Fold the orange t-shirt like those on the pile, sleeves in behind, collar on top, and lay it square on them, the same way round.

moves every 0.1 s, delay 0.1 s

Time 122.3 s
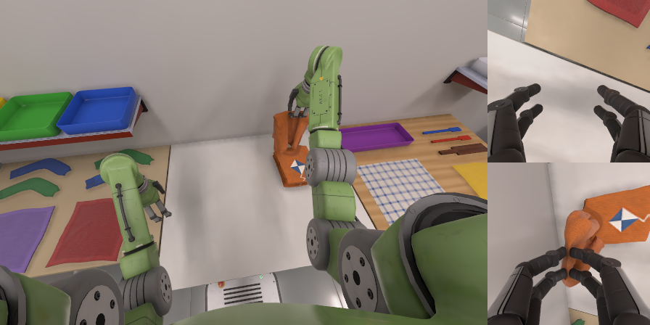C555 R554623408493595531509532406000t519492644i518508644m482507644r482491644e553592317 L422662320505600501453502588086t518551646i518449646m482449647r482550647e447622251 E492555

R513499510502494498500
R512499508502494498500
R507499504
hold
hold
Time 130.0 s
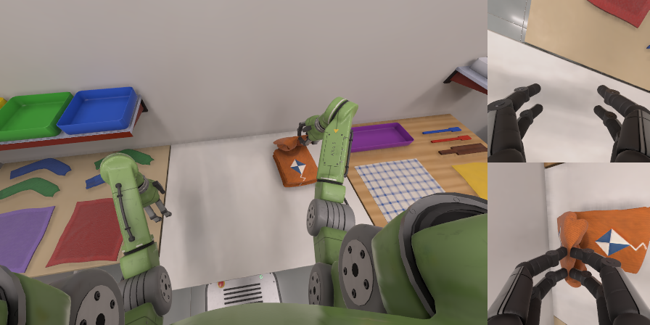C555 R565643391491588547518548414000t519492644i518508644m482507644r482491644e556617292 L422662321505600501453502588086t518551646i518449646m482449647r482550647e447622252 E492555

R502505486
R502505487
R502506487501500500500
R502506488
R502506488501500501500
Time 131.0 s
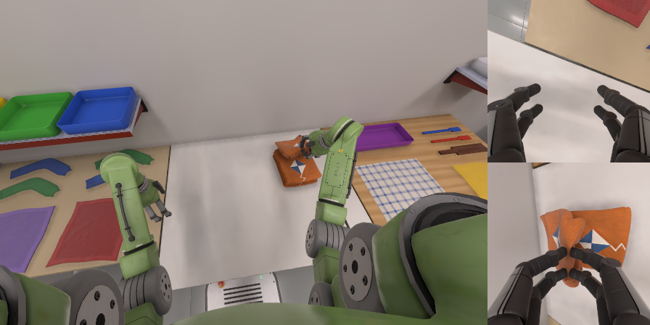C555 R568650379490587548517549415000t519492644i518508644m482507644r482491644e554622279 L422662321505600501453502588086t518551646i518449646m482449647r482550647e446622252 E492555

R501506492
R501506492501499500500
R501506493
R501506493501500500500
R501505494
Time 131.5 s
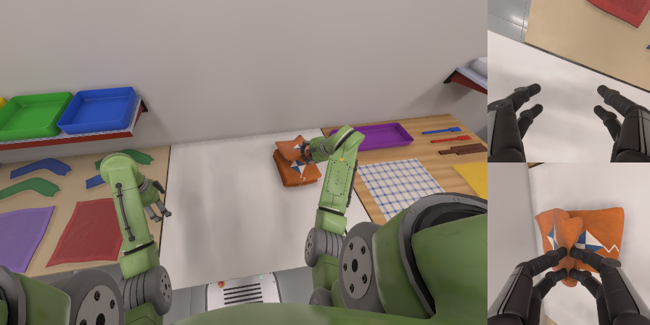C555 R569653376490586550518551416000t519492644i518508644m482507644r482491644e553625275 L422662321505600501453502588086t518551646i518449646m482449647r482550647e447622252 E492555

R501503495
hold
hold
hold
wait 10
R500502497
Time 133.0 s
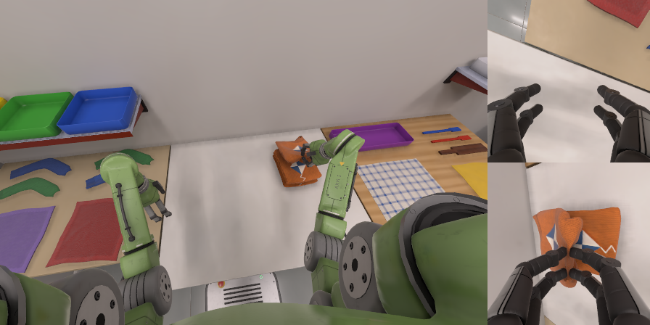C555 R569655374490586550518551416000t519492644i518508644m482507644r482491644e553625273 L422662321505600501453502588086t518551646i518449646m482449647r482550647e447622252 E492555

R501504495
R501506493
R501507493
R501509492
R501509492
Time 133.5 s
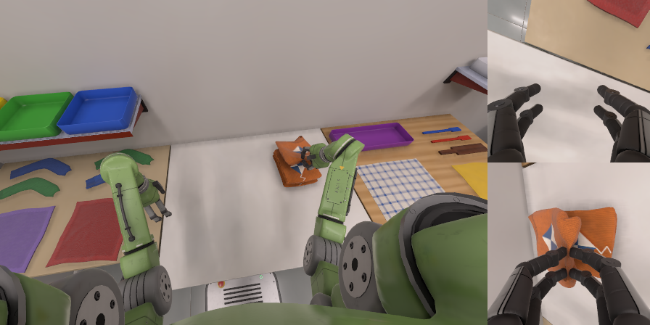C555 R570658372490586550518551416000t519492644i518508644m482507644r482491644e552626271 L422662321505600501453502588086t518551646i518449646m482449647r482550647e447622252 E492555

R501509492
R502510491
R502511491
R502512492
R502513492
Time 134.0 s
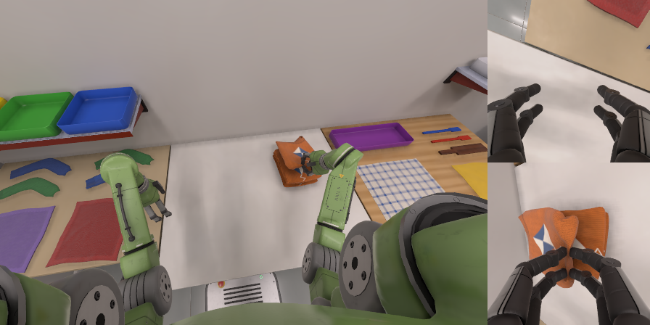C555 R570664368490586550518551416000t519492644i518508644m482507644r482491644e551628267 L422662321505600501453502588086t518551646i518449646m482449647r482550647e447622252 E492555

R502512492
R501511492
R501511492499500500500
R501511493
R501511493
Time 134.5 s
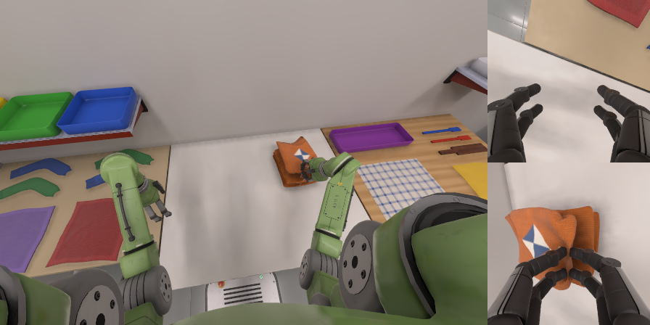C555 R571670364490586549518551416000t519492644i518508644m482507644r482491644e550633263 L422662321505600501453502588086t518551646i518449646m482449647r482550647e446622252 E492555

R501509494
R501508495
R501507496
R501507496
R500504497
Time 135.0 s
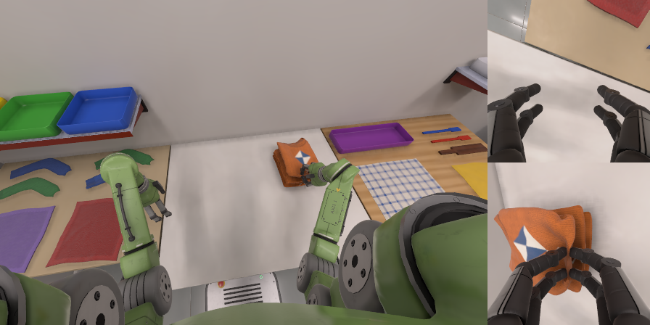C555 R572675362490586549518551416000t519492644i518508644m482507644r482491644e550638262 L422662321505600501453502588086t518551646i518449646m482449647r482550647e446622252 E492555

hold
hold
hold
hold
hold
R500500499
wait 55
R500500498499500500500t499518491i500475486m500475486r500527485
Rt499504497i500492496m500493496r500509495e500506501
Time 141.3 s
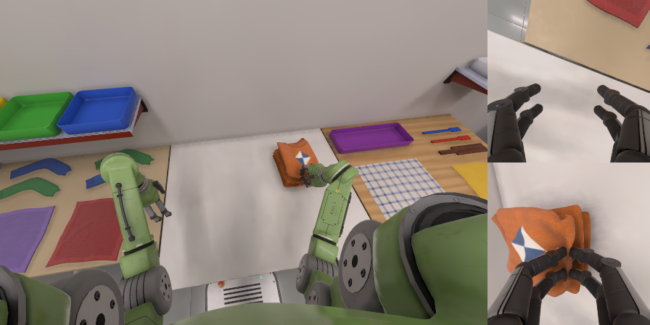C554 R572676362490586549518550415000t519492644i518508644m482507644r482491644e549640261 L422662321505600501453502588086t518551646i518449646m482449647r482550647e447622252 E492555

R500500498t499495501i500505502m500506502r500496501
R500499498t499487502i500514503m500515503r500487502e500504500
R500498497t499491503i500511503m500512503r500491503e500503499
R501498496t500490502i500511502m500512502r500490502e499501498
R501498495t500493500i500508500m500508500r500493500e499500497
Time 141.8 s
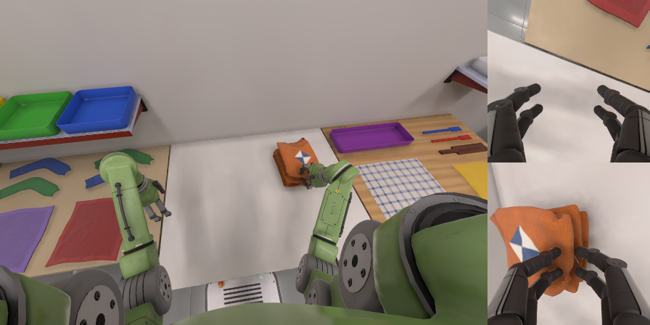C555 R572675361490587549518550415022t518481647i518519647m482519647r482481647e549640261 L422661321505600501453502588086t518551646i518449646m482449647r482550647e446621252 E492555

R501498493499500500500m500505500e499500497
R502497492498500499500t500498500i500503500e499499498
R503495491498500499500e499498498
R503494489498500500500e499499498
R504492489497500500500
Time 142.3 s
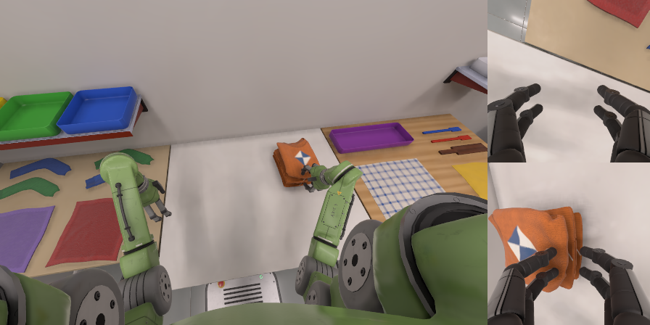C555 R573674357490588547518548414035t518475647i518525647m482525647r482475646e549640260 L422661321505600501453502588086t518551646i518449646m482449647r482550647e446621252 E492555

R506489491495500499500
R509485494494500499500
R514484497494500498500
R518485499493500498500
R520485501493500499500
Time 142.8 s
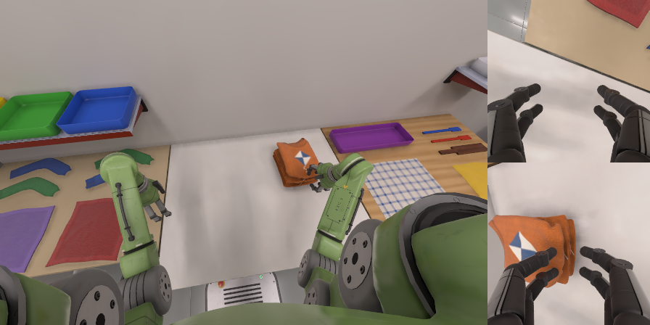C554 R578668354492592538519539410035t518475647i518525647m482525647r482475646e551638264 L422661321505600501453502588086t518551646i518449646m482449647r482550647e446621252 E492555

R519488502494500499500
R517492502495500499500
R510497501
hold
hold
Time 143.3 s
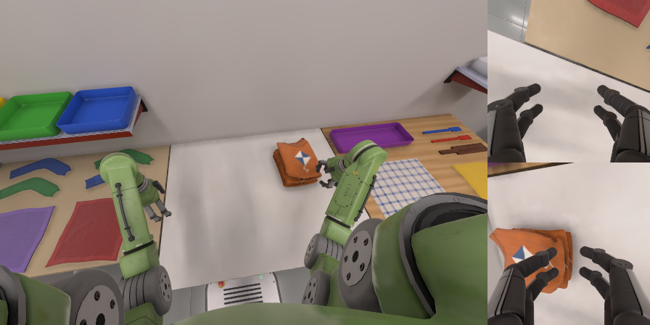C555 R586664355493595531519531407035t518475647i518525647m482525647r482475646e556634273 L422661321505600501453502588086t518551646i518449646m482449647r482550647e446621252 E492555

R499499499
hold
R500499499499500500500
hold
R499500499
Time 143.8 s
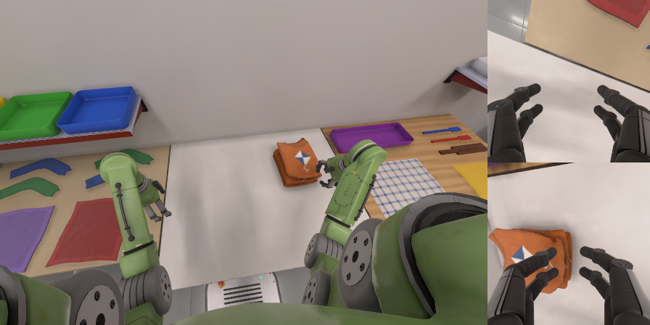C555 R586664355494595530519530407035t518475647i518525647m482525647r482475646e556634273 L422661321505600501453502588086t518551646i518449646m482449647r482550647e446621252 E492555

R498500499 B501499500
R497499499 B501498500
R497499499 B500496500
R496500499 B499496500
R496500498 B500495500
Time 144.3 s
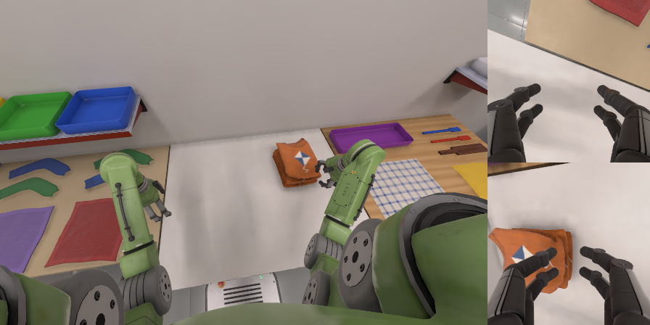C555 R585664354494595530519530407035t518475647i518525647m482525647r482475646e556634273 L422661321505600501453502588086t518551646i518449646m482449647r482550647e447621252 E492555

R495499497 B500495500
R494499498 B500494500
R493499499 B500493500
R493499499 B500492500
R492500498 B500492500
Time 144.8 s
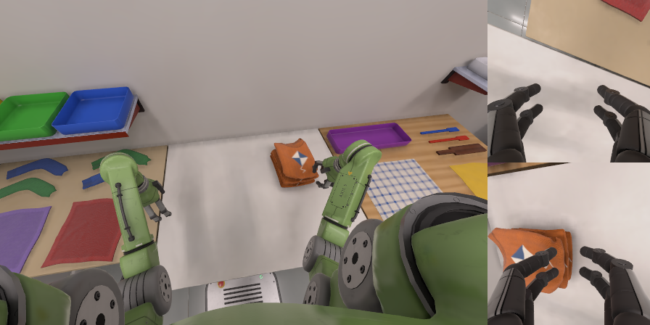C554 R582664354494595530520530407035t518475647i518525647m482525647r482475646e555635272 L422661321505600501453502588086t518551646i518449646m482449647r482550647e446621252 E492555

R492500498 B500491500
R491500497 B500490500
R490499498 B500490500
R489499498 B500490500
R489499498 B500489500
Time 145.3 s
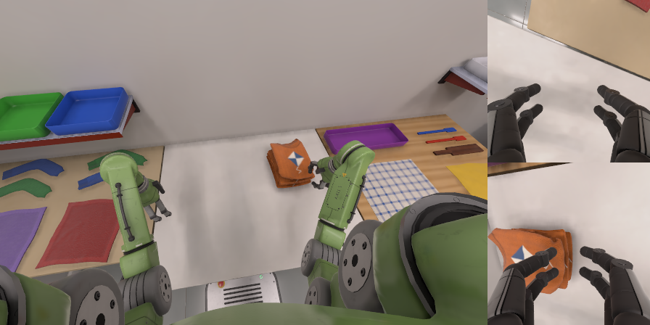C554 R576664353494595530519530407035t518475647i518525647m482525647r482475646e553635270 L422661321505600501453502588086t518551646i518449646m482449647r482550647e446621252 E492555

R488500497 B499488500
R488500497 B499487500
R487500497 B500486500
R487499497 B500486500
R487500498 B500486500
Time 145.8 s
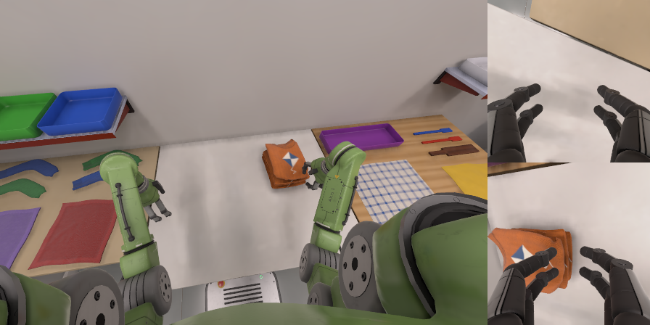C554 R570664353494595530519530407035t518475647i518525647m482525647r482475646e551636268 L422661321505600501453501588086t518551646i518449646m482449647r482550647e446621252 E492555

R486500498 B500486500
R485499497 B500485501
R484499497 B500484501
R484499497 B500484500
R485500497 B500484500
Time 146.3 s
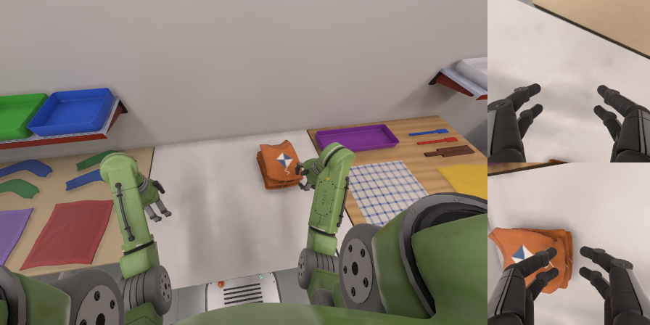C554 R562664352494595530519530407035t518475647i518525647m482525647r482475646e549636265 L422661321505600501453502588086t518551646i518449646m482449647r482550647e446621252 E492555

R485500497 B499484500
R483499497 B499483500
R483499497 B500482500
R483499497 B500482500
R483500497 B500483500
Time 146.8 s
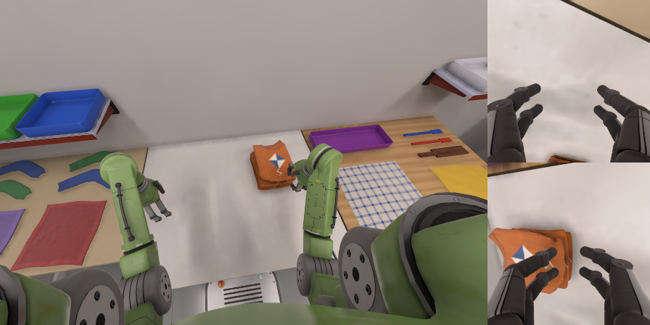C554 R554664351494595530519530407035t518475647i518525647m482525647r482475646e548637263 L422661321505600501453501588086t518551646i518449646m482449647r482550647e446621252 E492555

R483500497 B500483500
R482499496 B500482500
R482499497 B499482500
R483500497 B499482500
R483500496 B500482500
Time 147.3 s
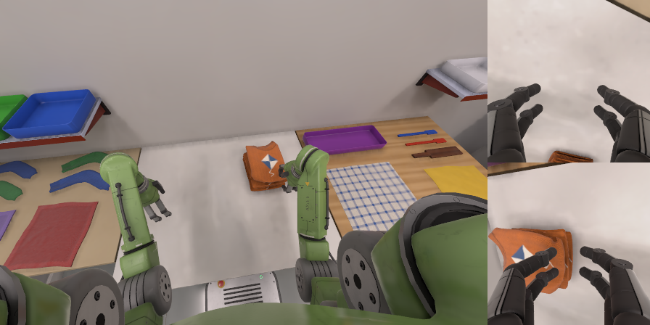C555 R544664349494595530519530407035t518475647i518525647m482525647r482475646e547637261 L422661321505600501453502588086t518551646i518449646m482449647r482550647e446621252 E492555

R483499496 B500482500
R483499498 B500482500
R483499498 B500482500
R483499497 B500482500
R483499497 B500482500
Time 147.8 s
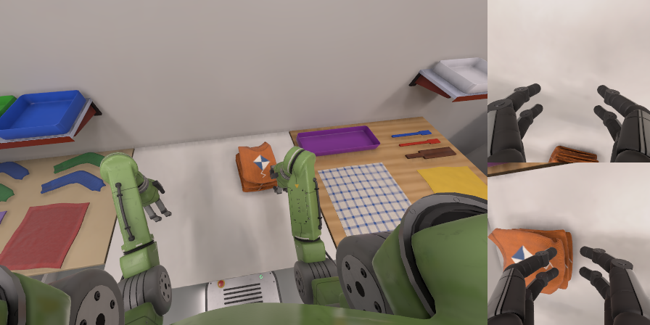C555 R535664348494595530520530407035t518475647i518525647m482525647r482475646e547637260 L422661321505600501453502588086t518551646i518449646m482449647r482550647e446621252 E492555

R483499496 B500482500
R484500496 B500483500
R483500497 B499483500
R483499498 B499483500
R484499497 B500483500
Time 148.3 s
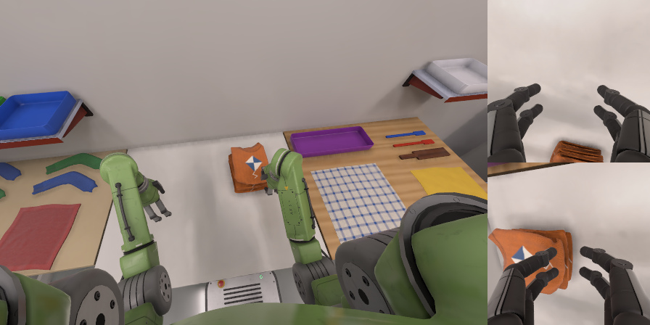C555 R526664347494595530519530407035t518475647i518525647m482525647r482475646e546637260 L422661321505600501453502588086t518551646i518449646m482449647r482550647e446621252 E492555

R485500496 B500484500
R485500497 B500485501
R485500497 B500485501
R485499497 B500485500
R486499497 B500485500
